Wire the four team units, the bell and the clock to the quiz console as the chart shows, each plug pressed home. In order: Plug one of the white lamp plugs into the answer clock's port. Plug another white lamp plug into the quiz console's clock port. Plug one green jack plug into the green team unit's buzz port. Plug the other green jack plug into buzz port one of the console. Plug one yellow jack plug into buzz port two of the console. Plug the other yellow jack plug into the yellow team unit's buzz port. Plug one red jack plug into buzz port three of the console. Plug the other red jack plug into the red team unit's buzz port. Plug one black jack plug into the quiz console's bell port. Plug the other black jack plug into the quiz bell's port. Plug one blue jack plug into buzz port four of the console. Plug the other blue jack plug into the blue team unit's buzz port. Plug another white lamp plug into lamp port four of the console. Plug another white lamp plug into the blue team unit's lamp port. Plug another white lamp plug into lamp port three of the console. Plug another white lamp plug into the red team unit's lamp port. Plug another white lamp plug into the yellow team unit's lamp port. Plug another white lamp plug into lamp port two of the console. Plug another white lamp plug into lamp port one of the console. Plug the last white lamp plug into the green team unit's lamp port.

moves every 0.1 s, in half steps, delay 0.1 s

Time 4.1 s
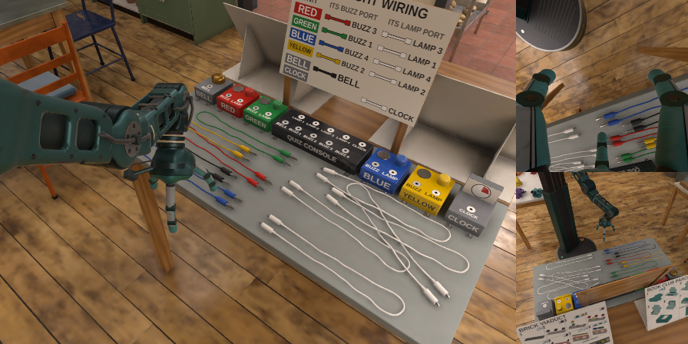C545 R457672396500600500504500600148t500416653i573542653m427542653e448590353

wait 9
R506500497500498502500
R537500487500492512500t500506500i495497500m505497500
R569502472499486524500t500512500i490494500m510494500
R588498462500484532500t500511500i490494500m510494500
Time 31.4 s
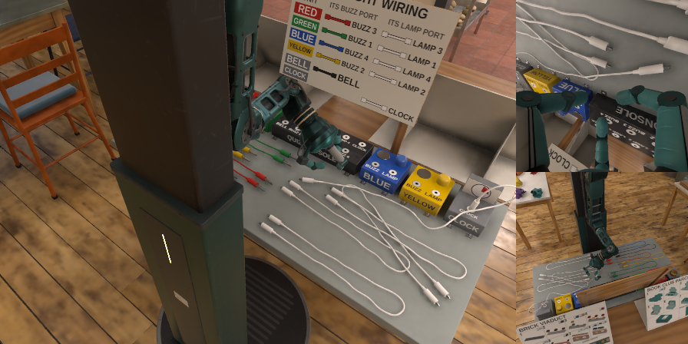C545 R555680434547588499457524587043t500470637i526515637m474515637e489616395

R488504488503508536500t500502500i496497500m505497500
R488506488503506534500t500505500i496498500m504498500
R490506487501506534500t500506500
R492504489501506536500t500505500
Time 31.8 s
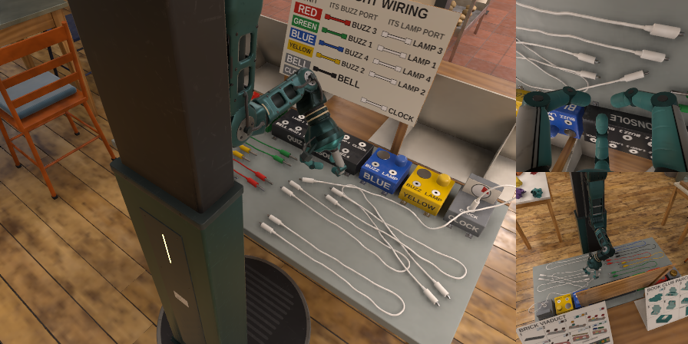C545 R552681432523597498457512590030t500474637i519511636m481511637e489617399

R492504489503506536500t500501500i499500500
R495504493503506536500t500502499i496498498m504497498
R497506492503506536500t500501500i500500501m501500500
R499506494505506536500t500502499i497498499m503498499
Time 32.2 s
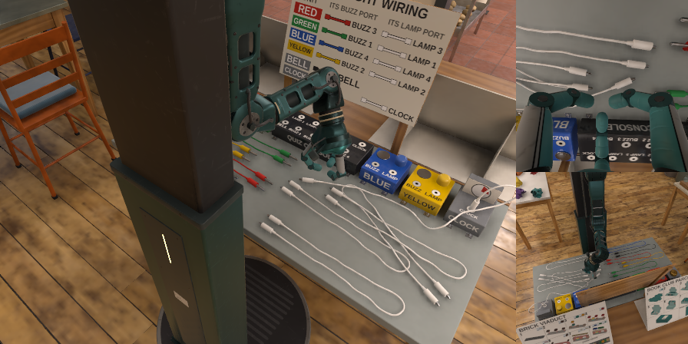C545 R549682430497600500460499592024t500478636i517510636m483510636e493617405

R499506496505504536500t500501500i502501501m498501501
R504506501505504536500
R507506505505504534500
R511506507505504534500
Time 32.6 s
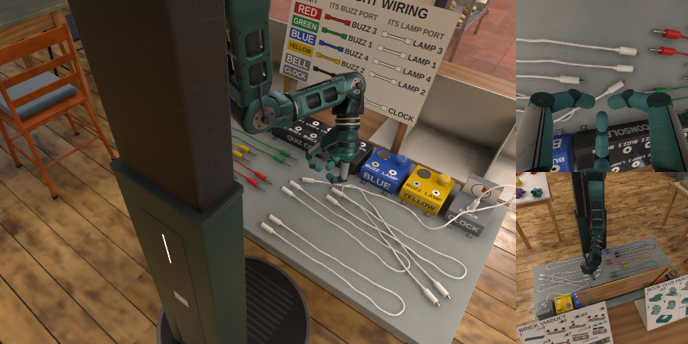C545 R549684429471596504465486593022t500480636i516509636m484509636e502617411

R511504509507504533500
R512498511506504529500
R509496509505502522500
R507498505502500512500
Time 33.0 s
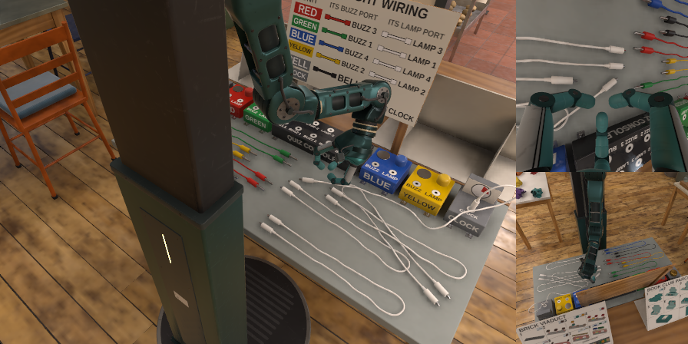C545 R550684431450586509472474593023t500480636i517510636m483510637e515615416

R500500502501500504500
R498502500
hold
hold
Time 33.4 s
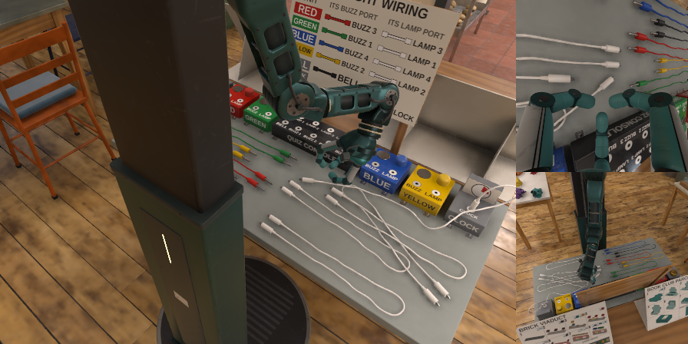C545 R551684432445583510474472592023t500480636i517510636m483510637e519613417

hold
R480522503
R460542505
R456546506
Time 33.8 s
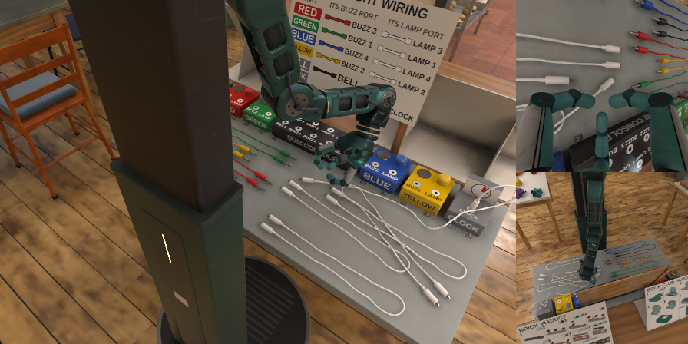C545 R548687432445583510474472592023t500480636i517510636m483510637e518614417

R470538504
R482528502
R492520501
R498510500
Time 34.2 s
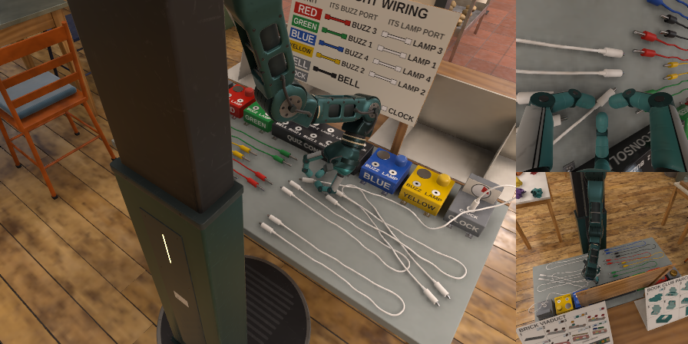C545 R542694433445583510474472592023t500480636i517510636m483510637e515615417

R500504500
R500502500
hold
hold
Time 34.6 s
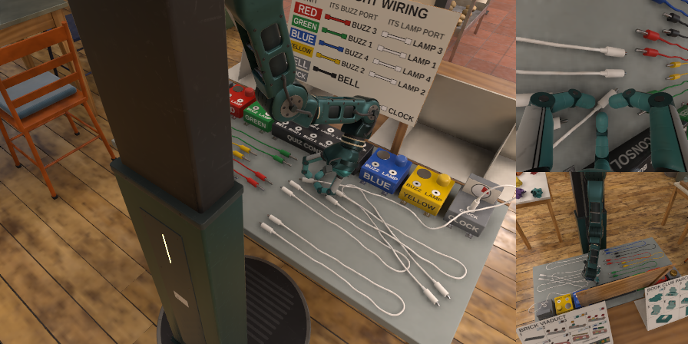C545 R542695433445583510474472592023t500480636i517510636m483510637e515614417

R502502500t500505500i496497500m504497500
R502504500
Rt500505500m505497500
Rt500504500i495497500m505497500
Rt500504500m505497500
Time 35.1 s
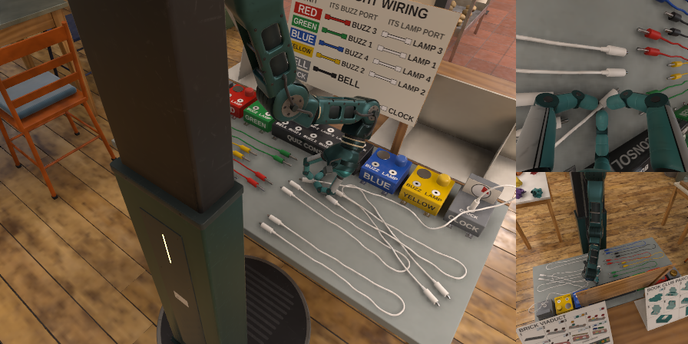C545 R543696433446583510474472592014t500485636i514508637m487508637e516614417

Rt500504501i496497500m505497500
Rt500504501i495497500m505497500
Rt500502498i495497497m505497496
R498502500t500509491i487493489m514492487
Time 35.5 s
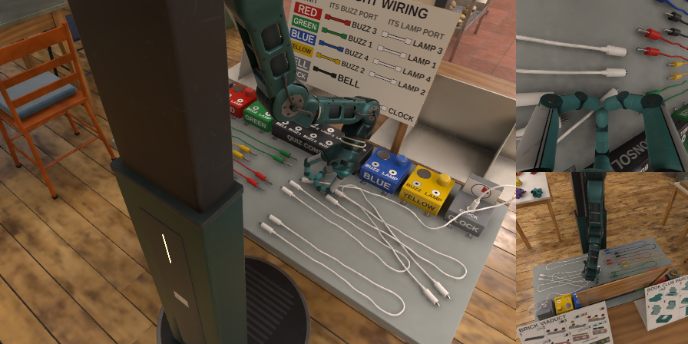C545 R543695433446583510474472592006t500488638i510506637m490506638e516614417

Rt500515485i481489481m521488477
Rt500517484i482490483m523487475
R500498500t500517486i482490483m523487476
R500492500t500514490i486492488m520489482
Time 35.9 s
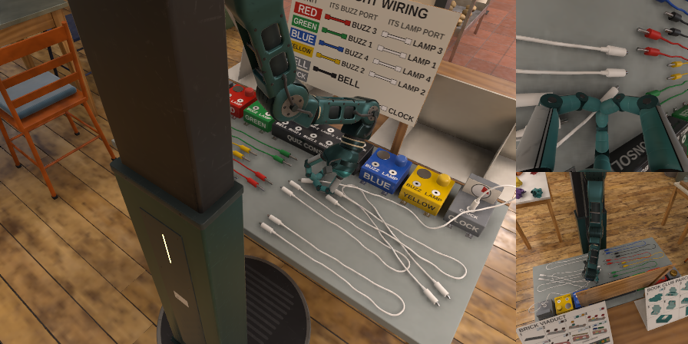C545 R542696433445583510474472592001t500490635i505503632m491505636e516614417

R500484500t500512492i488493491m518490485
R500474500t500513491i488493490
R500468500m518489484
R500476500t500513490i487492489m519489483
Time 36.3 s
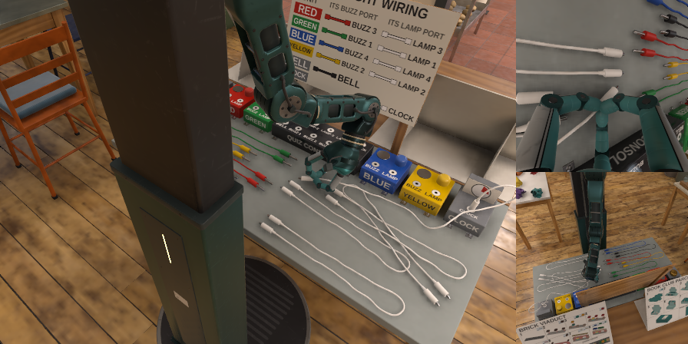C545 R542693433446583510474472592000t500490636i505503633m492505637e514615416

R500490500t500514489i486492488
Rm520489482
Ri485491487m520488481
Rt500515488i485491486
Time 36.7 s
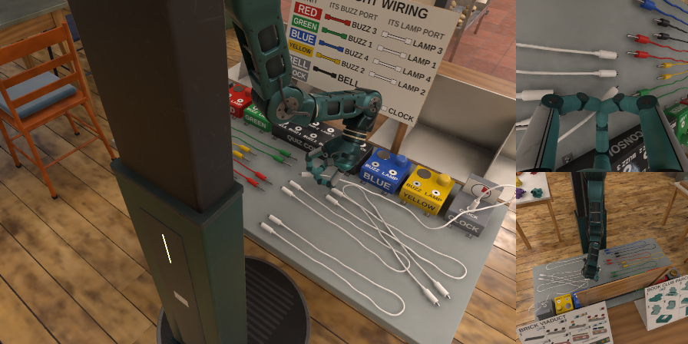C545 R542689433446583510474472592000t500490637i505503634m492505637e513615416

Ri484491486m521488480
R502496500500500498500t500516487i484491485m522488479
R506480497500496486500i483490485
R512464496500492474500t500517486i483490484m522487478
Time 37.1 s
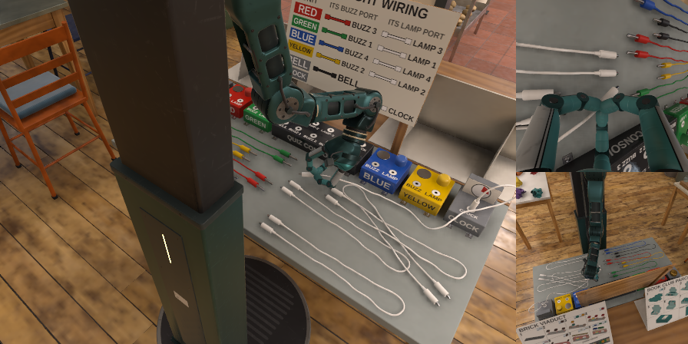C545 R543689433446584510474472592000t500490637i505503634m492505637e513615416

R516454500502490467500i482490483m523487477
R523454507504488467500t500519484i480489480m525486474
R531458518504488467500
R536464527504488467500
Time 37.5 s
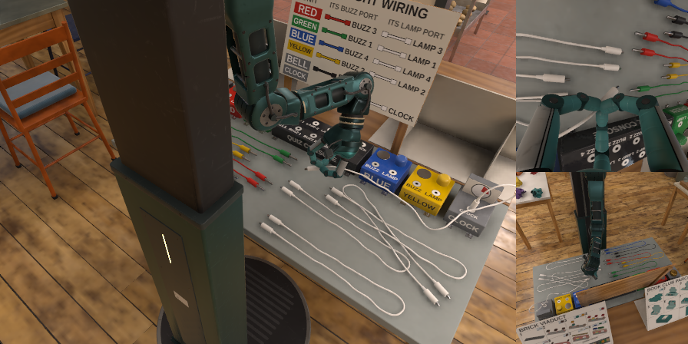C545 R547681433464593508463478590000t500490637i505503634m492505638e504617412

R539468533504488467500
R541470535504488467500
R541472533504488467500
R536472529504488467500
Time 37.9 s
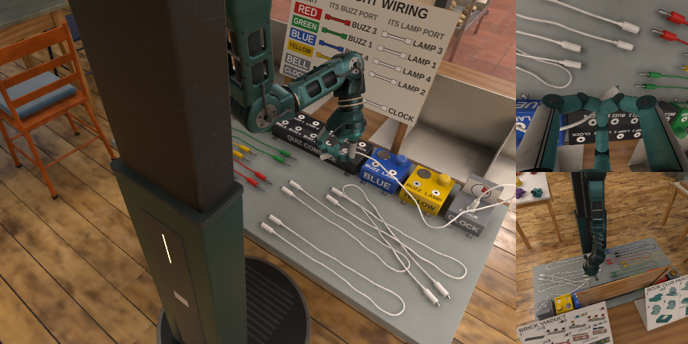C545 R555674439486599508450486586000t500490637i505503634m492505638e501617411

R534472528503490465500
R534472526504490467500
R536476527504488467500
R537480531504488467500
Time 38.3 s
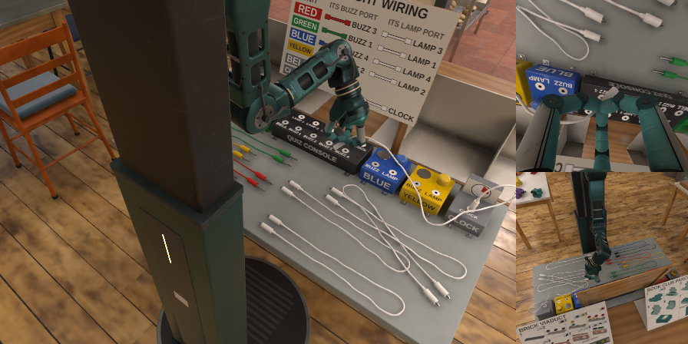C545 R563668445510599510442497581000t500490637i505503634m492505638e499617410

R537486533504488467500
R539492535504488467500
R541500537506488467500
R541504537506488467500
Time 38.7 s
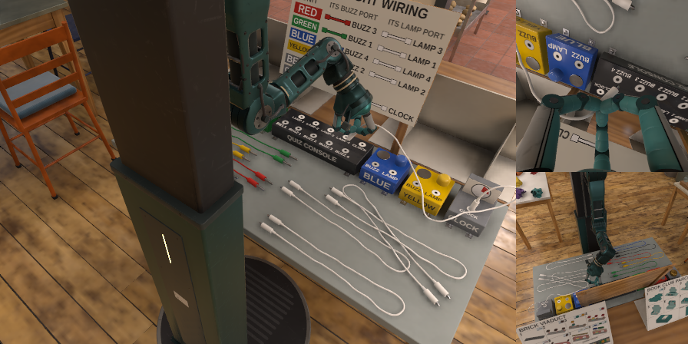C545 R572665452531594514436510576000t500490637i505503634m492505638e498617409

R539510533506488467500
R532512530506486467500
R519516520504490469500
R505516509504496471500
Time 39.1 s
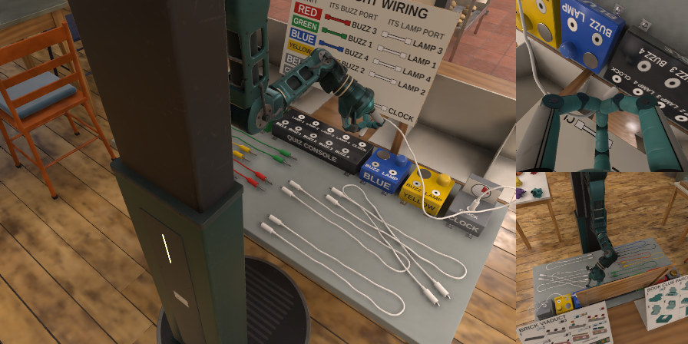C545 R581666460550584521433523570000t500490637i505503634m492505638e498617409

R499516506504500471500
R497516506502500473500
R499516504502500484500
R500516502
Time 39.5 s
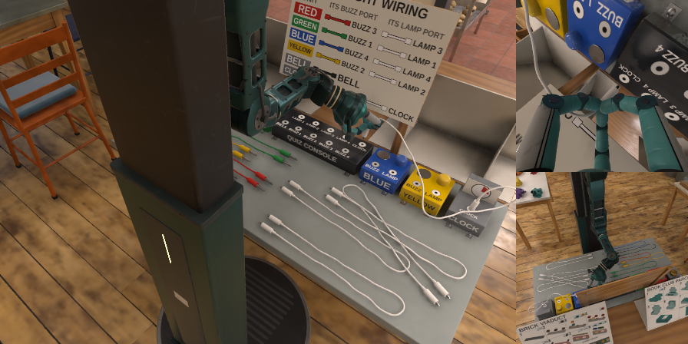C545 R582669462566571524437535570000t500490637i505503634m492505638e496617408

R500512500
hold
hold
R500500500
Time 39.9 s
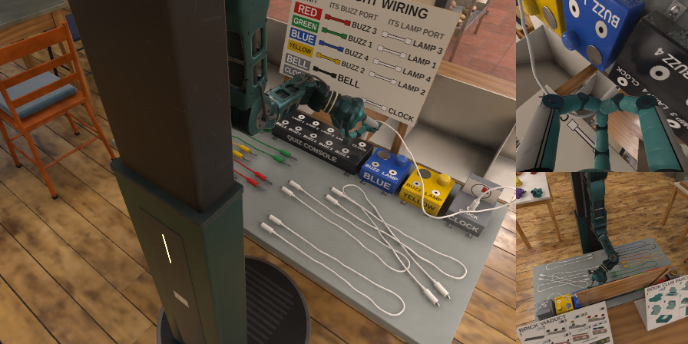C545 R582672462568570524438536570000t500490637i505503634m492505638e497617408

hold
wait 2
R500504500502502500500
R502510500
R502512500504504501500
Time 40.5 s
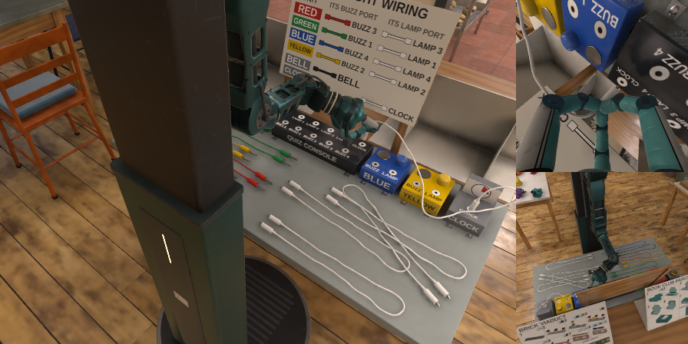C545 R582672462568569524439535571000t500490637i505503634m492505638e497617408

R502512500
R502512500
R500512500
R496508499
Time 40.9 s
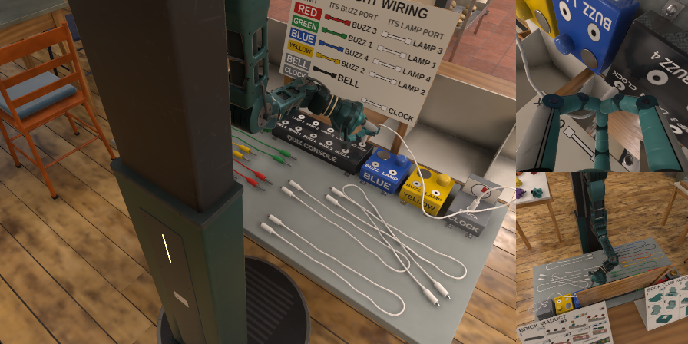C545 R582675462568569524439534572000t500490637i505503634m492505638e497617409

R492508497
R491510495
R494514497
R494516497
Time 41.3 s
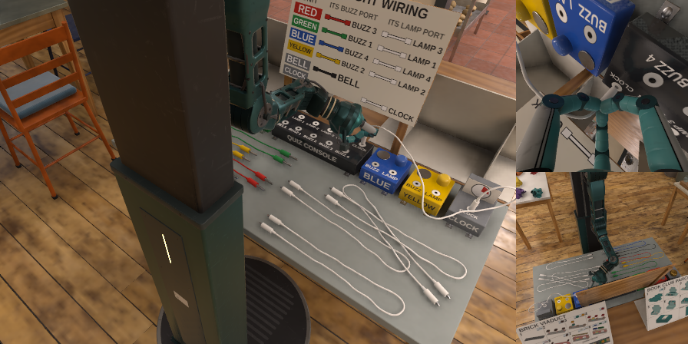C545 R581676462568569525440534572000t500490637i505503634m491505638e497617409

R496518499
R495522497
hold
hold
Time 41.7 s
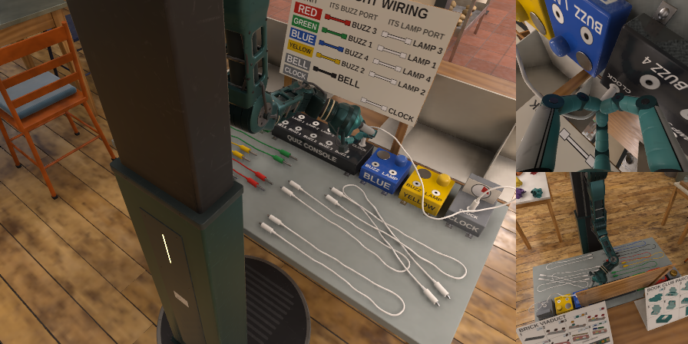C545 R581678461568569525440534573000t500490637i505503634m491505638e498617410

hold
hold
R498502498500500502500
R498494498500500500500t500514488i486492486m520489480
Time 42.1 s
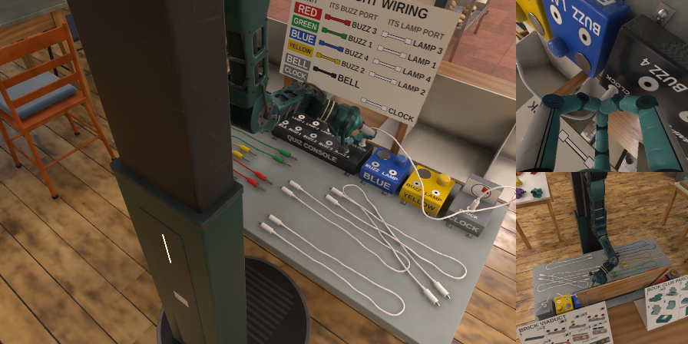C545 R581678462568569525440534572000t500490637i505503634m491505638e498617410

R500492500t500501496i499500496m505497492
R498490500t500491500i511506501m493504498
R485480496t500489500i512507502m491505498
R470472488t500489500m490506500
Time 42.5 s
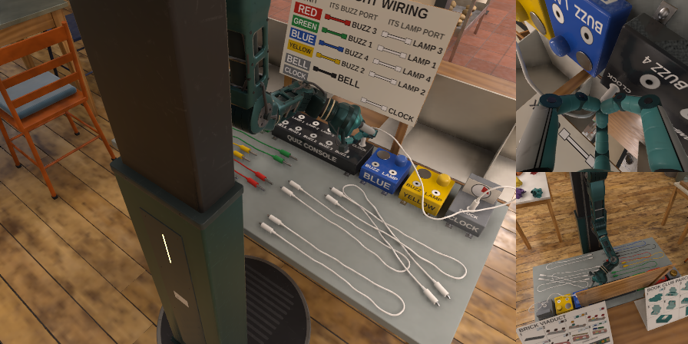C545 R580676462569568525440534573007t500486636i509505634m490506635e497617409

R457464484t500496500m495503501
R454460486498498500500
R457470494490490503500t500501500
R464484505481480507500t500501500
